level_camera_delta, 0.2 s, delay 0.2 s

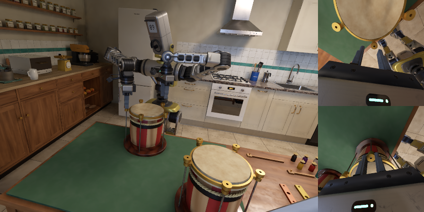R -145 328 826, 0 100 0, -24 0 97, 22. L 52 279 899, 0 100 0, -35 1 93, 38. Base. Camera 572, 3 36 93, 100 -8 0

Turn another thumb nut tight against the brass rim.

R502500500500500500478 L499508509500474500500 B500500500
